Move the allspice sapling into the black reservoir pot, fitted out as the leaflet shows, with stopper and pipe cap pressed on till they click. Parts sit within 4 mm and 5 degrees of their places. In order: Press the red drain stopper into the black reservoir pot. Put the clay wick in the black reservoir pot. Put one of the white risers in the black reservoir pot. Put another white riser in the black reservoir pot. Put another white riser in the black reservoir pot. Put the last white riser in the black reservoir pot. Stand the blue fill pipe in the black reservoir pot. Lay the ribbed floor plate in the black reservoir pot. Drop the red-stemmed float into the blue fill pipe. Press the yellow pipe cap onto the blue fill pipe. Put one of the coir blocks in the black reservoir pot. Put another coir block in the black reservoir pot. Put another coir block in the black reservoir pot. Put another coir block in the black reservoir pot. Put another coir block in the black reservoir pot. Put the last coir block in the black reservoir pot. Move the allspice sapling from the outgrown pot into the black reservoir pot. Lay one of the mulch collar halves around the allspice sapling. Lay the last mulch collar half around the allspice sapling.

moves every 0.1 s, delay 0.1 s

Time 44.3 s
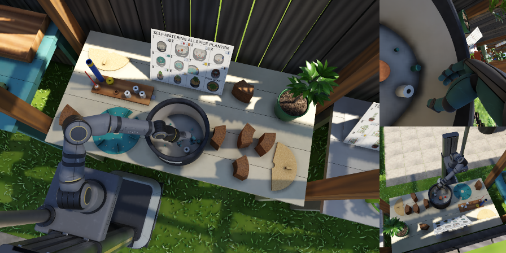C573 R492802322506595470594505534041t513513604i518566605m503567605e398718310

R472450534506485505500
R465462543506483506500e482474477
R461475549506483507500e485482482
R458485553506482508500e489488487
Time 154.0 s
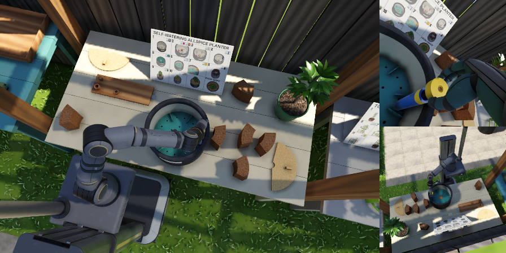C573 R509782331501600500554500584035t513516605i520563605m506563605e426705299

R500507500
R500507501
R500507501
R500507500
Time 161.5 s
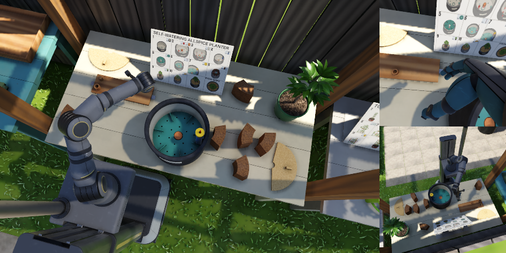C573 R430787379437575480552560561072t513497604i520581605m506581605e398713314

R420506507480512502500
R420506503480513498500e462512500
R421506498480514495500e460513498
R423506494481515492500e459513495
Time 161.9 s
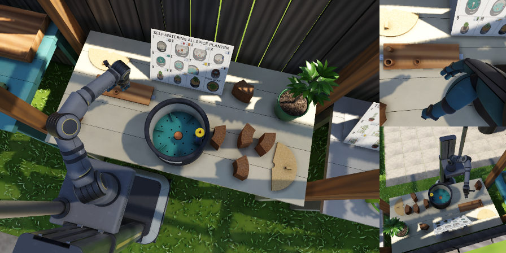C573 R403789381433569472558572538072t513497604i520581605m506581605e386717314

R425505489482515489500e460513492
R427505485484516486500e460513488
R430505482487516484500e461513485
R434504479490516482500e462513482
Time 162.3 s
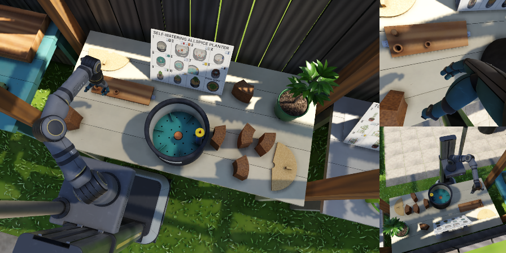C573 R378791377438572470572568512072t513497604i520581605m506581605e372721310

R437503477493516480500
R440502474496516478500
R442501471499517477500
R447506471502516478500
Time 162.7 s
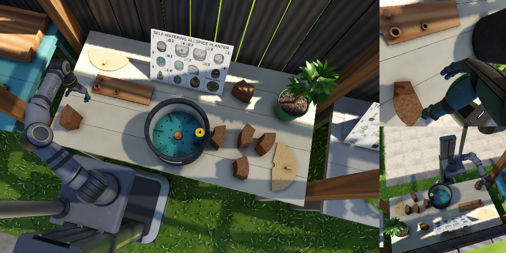C573 R357793369451583474587549493072t513497604i520581605m506581605e361725302

R454513472504515479500
R464524477505512483500
R475533482504509487500
R485534489503505492500
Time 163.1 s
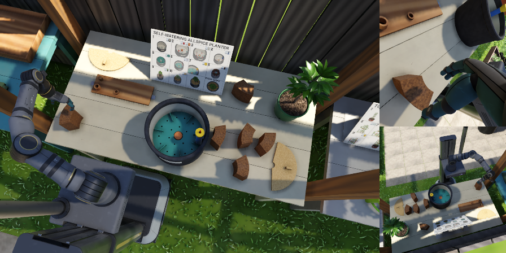C573 R343798361468594486594529480072t513497604i520581605m506581605e352731295

R493529494
R498519498
hold
hold
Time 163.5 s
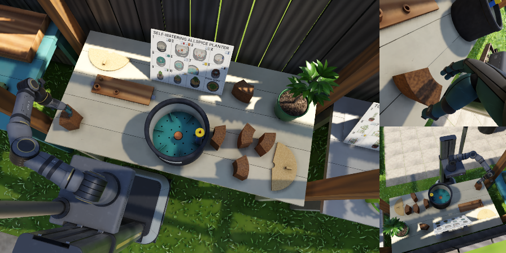C573 R340807358472595488594525478072t513497604i520581605m506581605e350735295

hold
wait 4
R502499500
hold
hold
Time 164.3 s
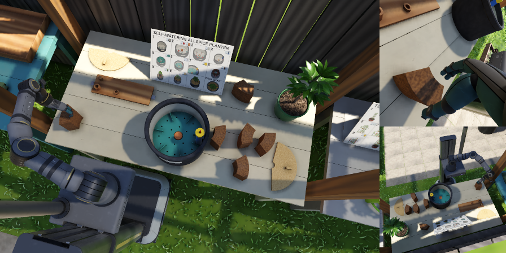C573 R340808358472595488594525477072t513497604i520581605m506581605e350735295

hold
R501501500
R502509500e497507499
R502519500
R502526500501500500500
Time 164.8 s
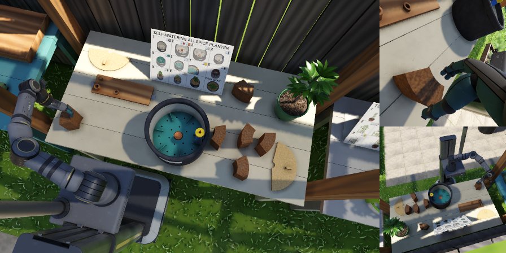C573 R341810358472595488594525478072t513497604i520581605m506581605e349736295

R501528500
R501525500
R501521500t500504500i500497500m500498500
R501514501500500500500t500506500i500495500m500495500
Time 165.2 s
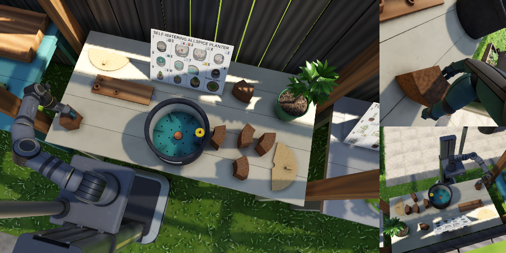C573 R341819358472595489594525478071t513497604i520581605m506581605e348741296

R501508501t500506500i500495500
Rt500506500i500495500m500495500
Rt500506500i500495500m500495500
Rt500506500i500495500m500495500
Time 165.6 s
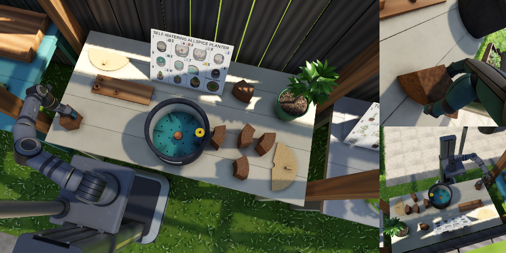C573 R341821359472595489594525478058t513504604i520575605m506575605e348742296

Rt500501500i500499500m500495500
Rt500507500i500497500m500497499
Rt501521498i499490500m500491498
Rt502534494i499483499m499486497
Rt502535493i499482499m499484497
Rt502535492i498480498m499482497
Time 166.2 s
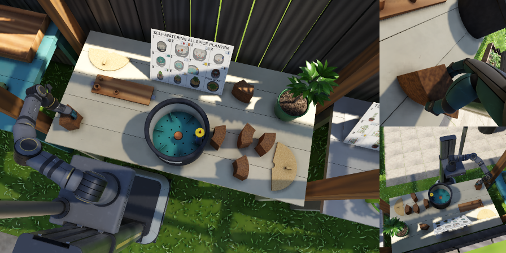C573 R341821359473596489594524478053t513508604i520574605m505573605e348742296

Rm500481496
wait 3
R501484499
R503467499500501501500
R511449497500503501500
R521440494500505500500e507465485
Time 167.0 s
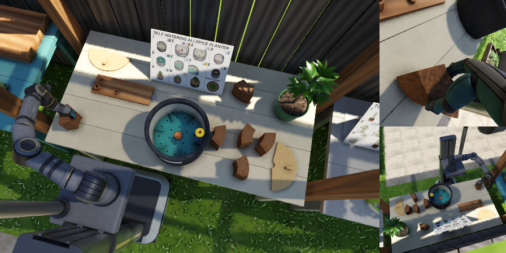C573 R341815358472595489594525477053t513508605i520573605m506573605e349737295

R536444488500506500500e508462480
R548453483500507500500e510462478
R559463479500507501500e512463478
R564469478499507501500
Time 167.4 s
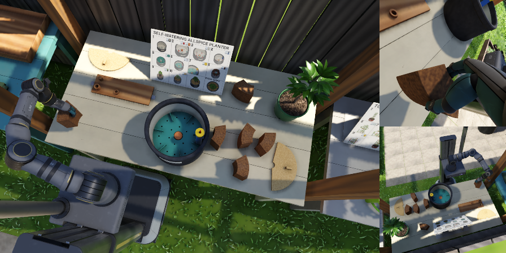C573 R352798355471595492592525471053t513508605i520573605m506573605e352724288

R566472478500507500500
R566474478499506500500
R567474480500506500500
R568474482500506500500
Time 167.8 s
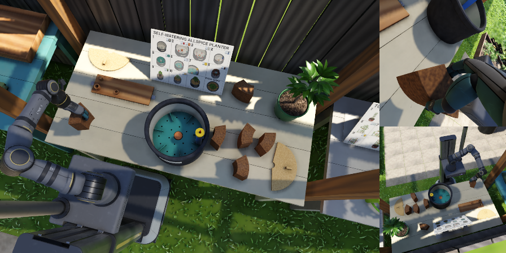C573 R374788348469595494589526464053t513508605i520573605m506573605e359713282

R569473485500507500500
R569473488500507500500e519485501
R570473492500507500500
R570473495500506500500
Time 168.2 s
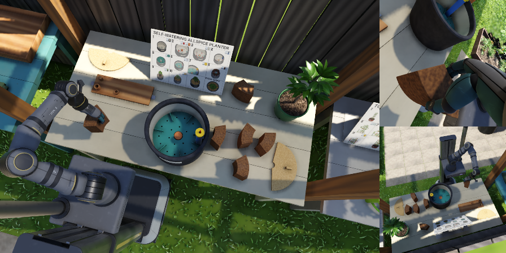C573 R396780344468595497586527457053t513508605i520573605m506573605e366707282

R570472498500506499500
R570472501500506500500
R569473504500507500500
R569473507500507500500
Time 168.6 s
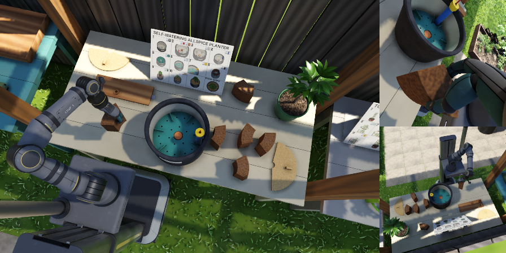C573 R419771343468595499583528451053t513508605i520573605m506573605e374704288

R569474510500507500500
R569473512500507500500
R568474513501506500500
R567476513501506500500
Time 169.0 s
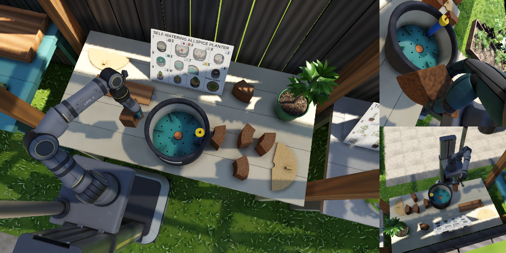C573 R441762347467594501578528445053t513508605i520573605m506573605e386705301

R565488512501506500500
R560502511501506500500
R542517508501505500500
R523525505501504499500
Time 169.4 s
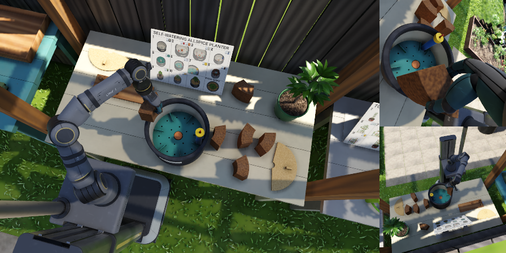C573 R462759352467594504574528439053t513508605i520573605m506573605e399711312

R508521502
hold
hold
R500501500500500500500
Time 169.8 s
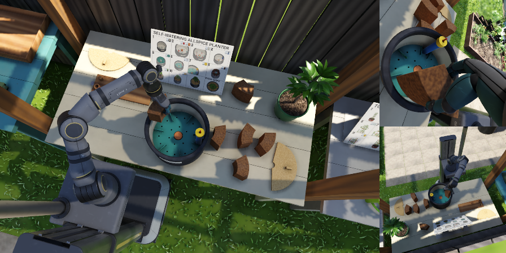C573 R465765352468595505573528438053t513508605i520573605m506573605e400712313

hold
hold
R501509500500501501500t501534491i499480497
R502519500501501501500
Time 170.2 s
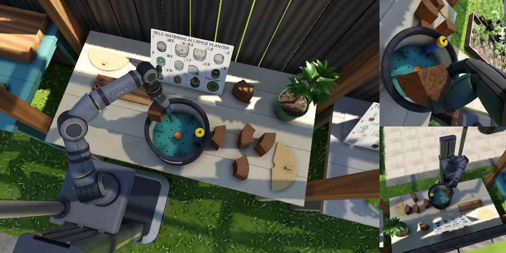C573 R465765352468595505573528438053t513508605i520573605m506573605e400713314

R502533500
R501542500501501501500
R501548500e497514512
R500550500e497516513
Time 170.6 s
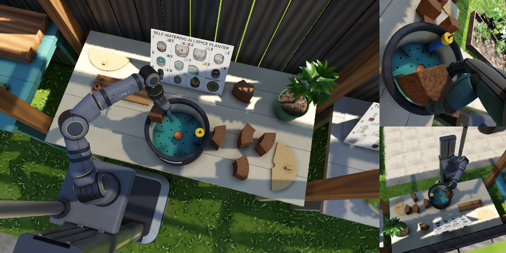C573 R465776353466594506572530437052t511508604i520573605m506573605e399716316

R500548500
R500544500
R500537500
R500530500t504534491i499481498m498481496
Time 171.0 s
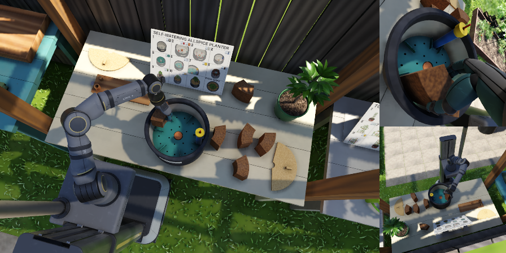C573 R465792353466594506572530437052t511508604i520573605m506573605e399721320

R500518501
R500509500
hold
hold
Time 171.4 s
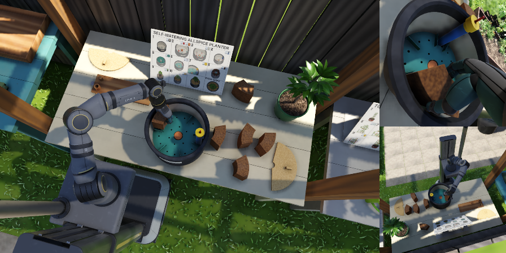C573 R465799353466594506572530437052t512508604i521573605m505573605e399723321

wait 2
R500501500
R500503500
R500505500
R501506500
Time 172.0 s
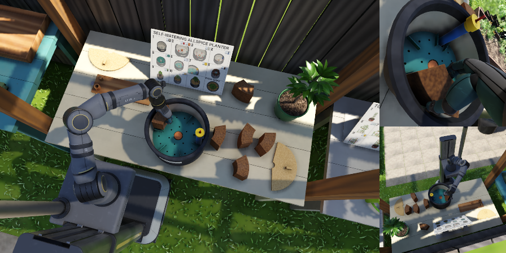C573 R465800353466594506572530437052t512508604i521573605m505573605e399723322

R501506500
R501506500t504534492i498480498
R500506500
R500506499
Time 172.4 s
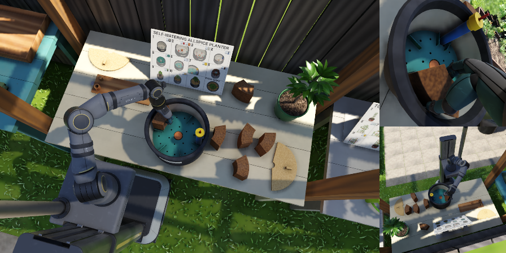C573 R465802353466594506572530437052t513508604i520573605m505573605e399724322

R500506499
R501506500
R501506500
R501506500
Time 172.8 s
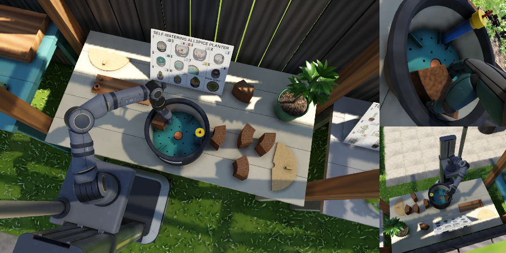C573 R465804353466594506572530437052t514508604i520573605m504573605e400725323

R500506500
R500505500
R500499500
Rm500483497
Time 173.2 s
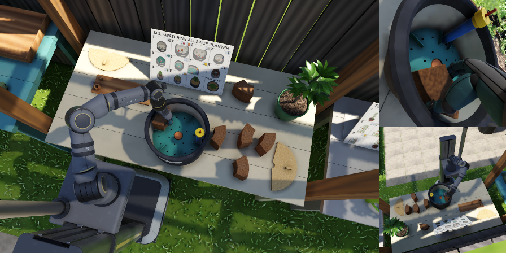C573 R465805353467594506572530437052t514508604i520573605m504572605e400725323

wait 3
Rt501535492
R500500500t501528495i499484499m500485498
R500500500500500500500t500511499i500494500m500494499
Rt501500500i500501500m500501500
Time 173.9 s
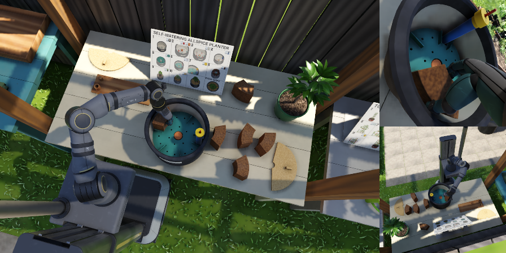C573 R465805353467594506572530437053t513508604i520573605m505573606e400725323

Rt501499500i500501500
Rt500498500i500502500m500502500
Rt500498500i500502500m500502500
Rt500494500i500504500m500504500
Rt500493500i500504500m500504500
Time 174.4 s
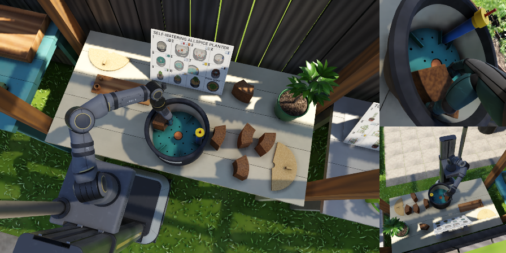C573 R465805353467594506572530437058t513506604i520577605m505576605e400725323

R500498500t500492500
R500486500t499486499i500507500m500507500
R499470500500500499500t499485499i500504500m500504500
R500452496502500497500t499485498i500501500m500502500
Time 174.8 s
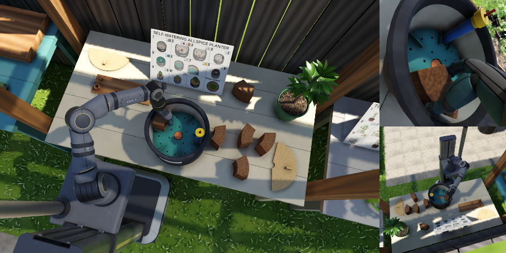C573 R466804352467594506572529437066t513504605i520584605m505582606e399723322

R500442490503500495500t499484497i500497500m500499500
R501443475504500494500t500484496
R505453457504500493500t500501500
R507472443504500493500t501507501e480468464
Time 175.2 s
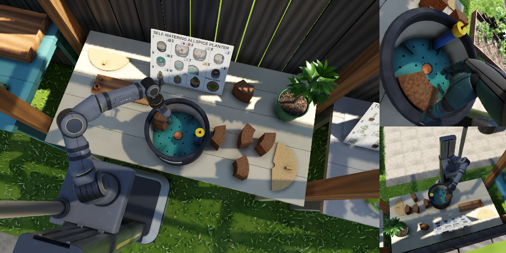C573 R466786348472596510573528438081t512489603i520582605m505582606e394713313

R508489436504501493500e481474465
R507500442503501494500
R505505454502500496500
R503504471501500497500
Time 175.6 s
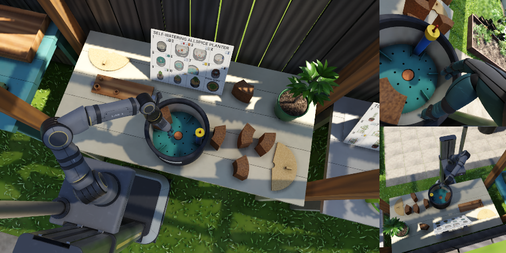C573 R469781329480597515575525439073t513496604i520581605m505582606e389705302

R502503486
hold
R501500499499500500500
hold
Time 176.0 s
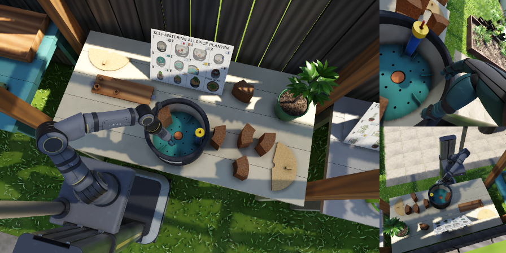C573 R469782324482597516575524439073t513497604i520581605m505582606e389704301

hold
B500499501
B499493503
B497485506
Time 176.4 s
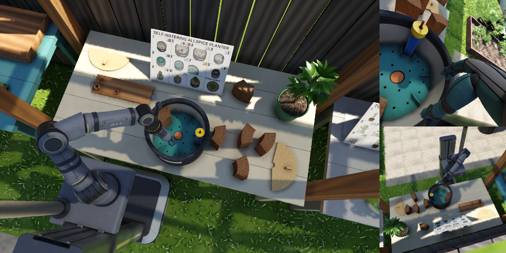C573 R469782323481597515576524439073t513497604i520581605m505582606e389704300

B495477510
B493469515
B492461518
B491454521
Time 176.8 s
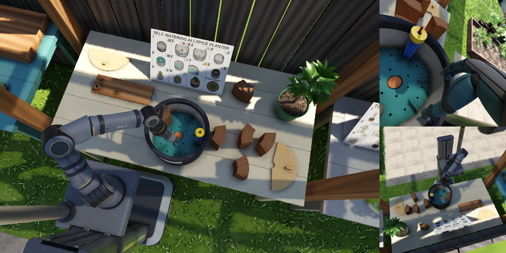C573 R477782321481597514578524442073t513497604i520581605m505582606e399704295

B489448524
B488442527
B488437529
B487433530
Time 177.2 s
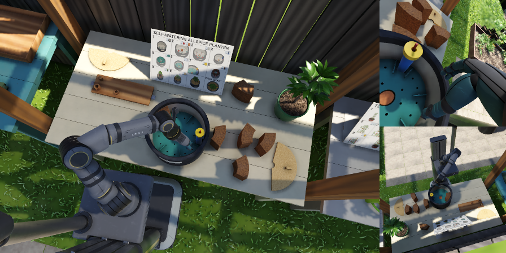C573 R493782317480597513582524447073t513497604i520581605m505582606e418704285

B486430532
B486428533
B487427533
B487427533
